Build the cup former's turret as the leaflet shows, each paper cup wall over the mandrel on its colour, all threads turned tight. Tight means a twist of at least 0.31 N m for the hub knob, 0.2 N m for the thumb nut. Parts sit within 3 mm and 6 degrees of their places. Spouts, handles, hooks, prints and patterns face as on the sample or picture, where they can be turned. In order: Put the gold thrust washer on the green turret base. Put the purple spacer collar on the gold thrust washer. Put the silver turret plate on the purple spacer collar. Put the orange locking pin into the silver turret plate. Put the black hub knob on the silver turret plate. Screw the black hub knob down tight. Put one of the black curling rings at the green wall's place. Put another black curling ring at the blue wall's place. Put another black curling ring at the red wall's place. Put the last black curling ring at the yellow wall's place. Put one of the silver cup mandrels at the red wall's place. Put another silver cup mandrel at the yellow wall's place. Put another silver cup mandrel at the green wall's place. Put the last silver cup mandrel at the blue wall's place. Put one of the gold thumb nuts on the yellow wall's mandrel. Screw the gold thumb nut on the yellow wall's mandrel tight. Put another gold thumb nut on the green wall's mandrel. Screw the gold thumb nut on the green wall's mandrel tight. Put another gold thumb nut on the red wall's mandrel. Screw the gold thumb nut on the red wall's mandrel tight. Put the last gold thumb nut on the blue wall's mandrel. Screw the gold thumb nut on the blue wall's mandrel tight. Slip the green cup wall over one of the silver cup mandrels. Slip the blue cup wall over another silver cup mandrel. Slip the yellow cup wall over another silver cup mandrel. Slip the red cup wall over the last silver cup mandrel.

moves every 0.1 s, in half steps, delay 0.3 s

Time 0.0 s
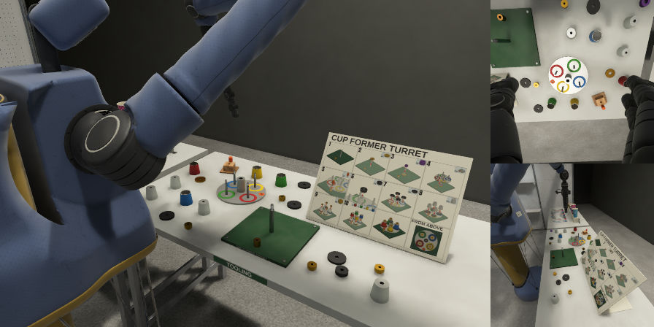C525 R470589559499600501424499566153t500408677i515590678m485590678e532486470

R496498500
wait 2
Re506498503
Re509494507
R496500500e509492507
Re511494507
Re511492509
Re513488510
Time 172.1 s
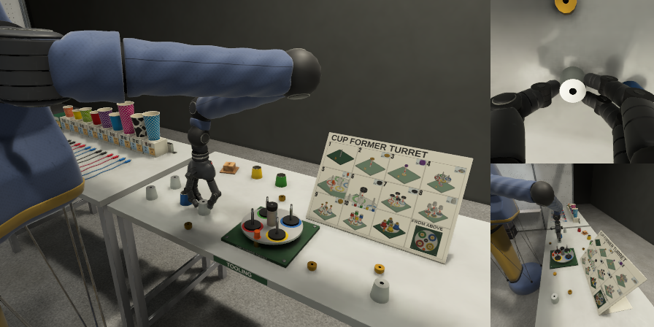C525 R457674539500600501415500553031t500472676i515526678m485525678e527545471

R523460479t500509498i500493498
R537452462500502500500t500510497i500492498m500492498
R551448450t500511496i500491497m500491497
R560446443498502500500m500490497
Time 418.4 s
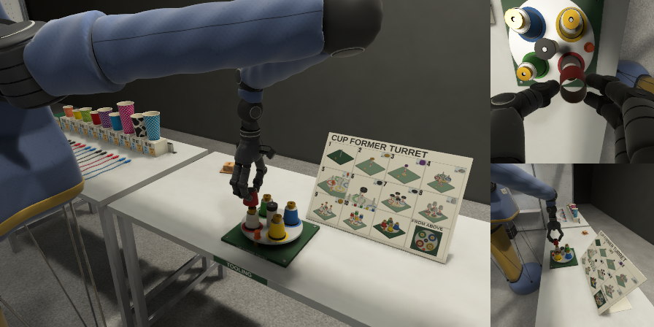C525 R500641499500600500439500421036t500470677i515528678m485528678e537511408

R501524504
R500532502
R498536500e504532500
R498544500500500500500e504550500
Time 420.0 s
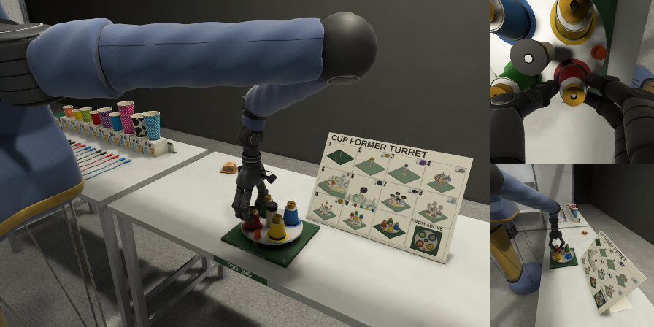C525 R502662499500600499439499421036t500470677i515528678m485528678e538524413

Rt500496500i500504499m500505500
Rm500503500
Rm500502500
Rm500501500
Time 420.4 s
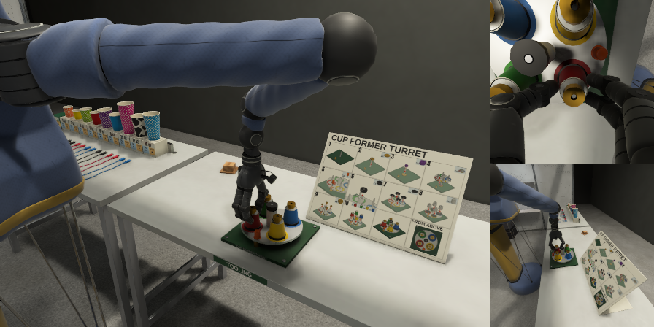C525 R502662499500600499439499421039t500468677i515530679m485529678e538524413

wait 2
R496492500
R496486500
R498476500
R498464498
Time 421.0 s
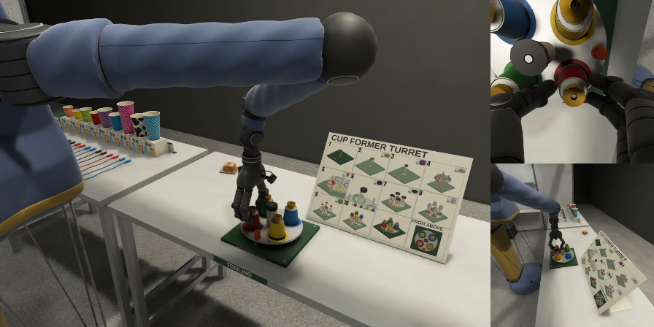C525 R502662499500600499439499421045t500465677i515533678m485533678e538524413

R496454498e498482484
R496452500502500500500e496478483
R498458502
R498470500
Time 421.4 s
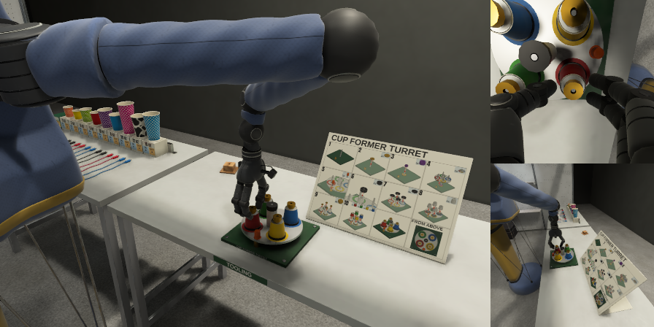C525 R502656499500600499439500421045t500465677i515533678m485533678e538523412

R498482500
hold
hold
hold
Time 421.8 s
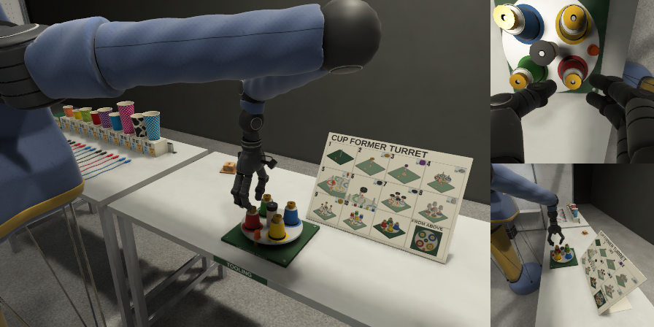C525 R502649499500600500439500421045t500465677i515533678m485533678e538519409

R496486500t500492500i500508500m500509500
R496474500t500484500i500516500m500517500
R496454500
R496438498
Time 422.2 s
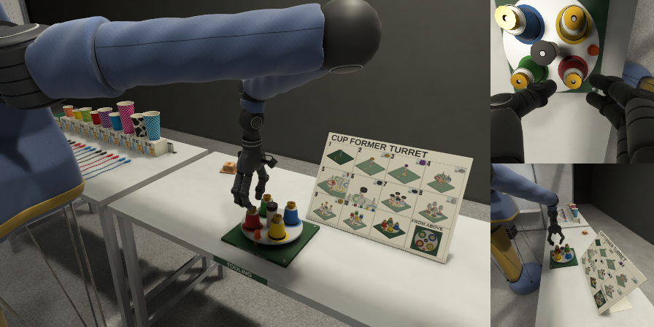C525 R502649499500600500439500421046t500465677i515534678m485533678e538518409

R498422500
R498416500e494466481
R496418501e494462487
R496430500e496474483
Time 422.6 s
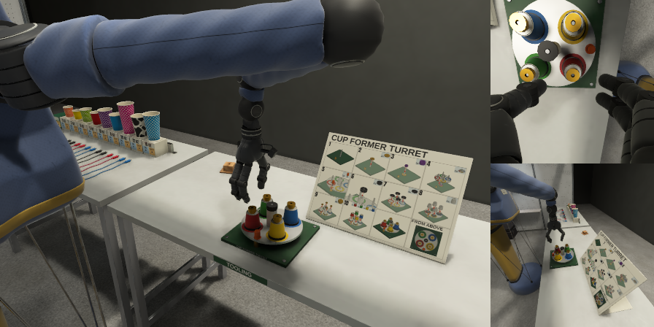C525 R502638499500600500439500421076t500450677i515548678m485549678e537515406

R498448500
R498468500
R496484500
hold
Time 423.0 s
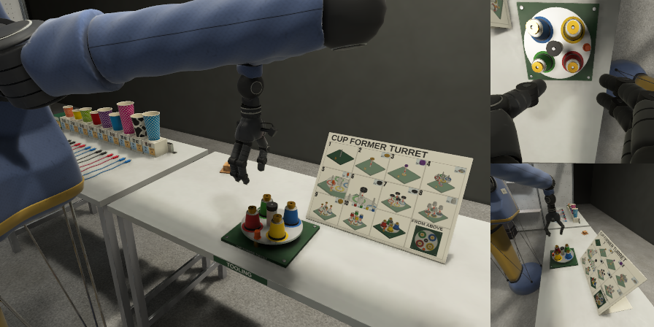C525 R502623499500600501439501421077t500450677i515549678m485549678e536508402

hold
hold
hold
R498496500
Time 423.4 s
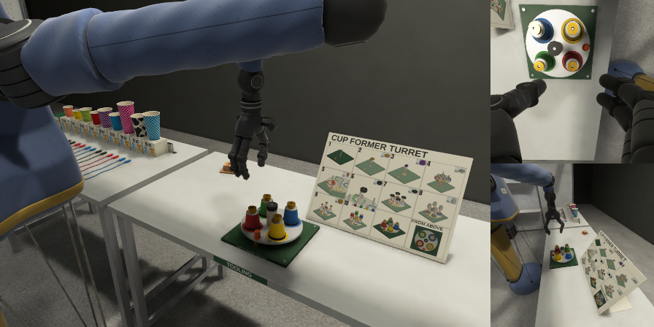C525 R502620499500600500439500421077t500450677i515549678m485549678e536507402

hold
hold
hold
hold
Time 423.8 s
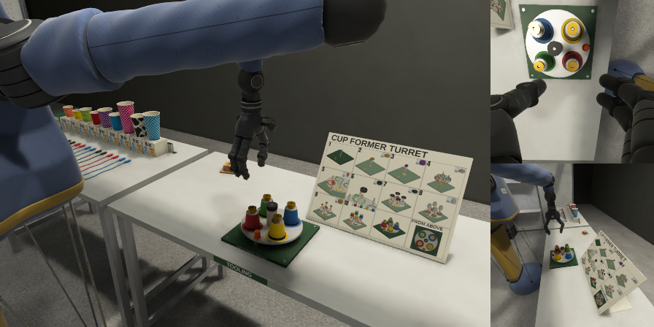C525 R502620499500600500439500421077t500450677i515549678m485549678e536507402

hold
hold
hold
hold
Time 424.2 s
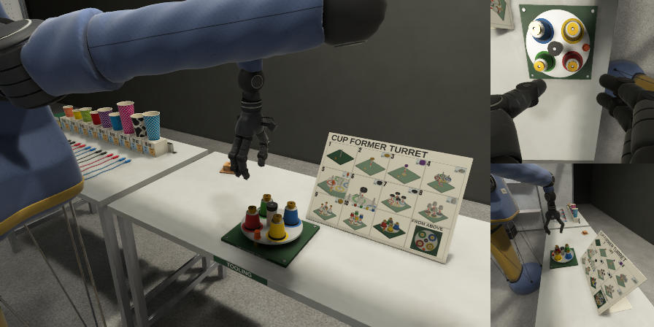C525 R502620499500600500439500421077t500450677i515549678m485549678e536507402

done
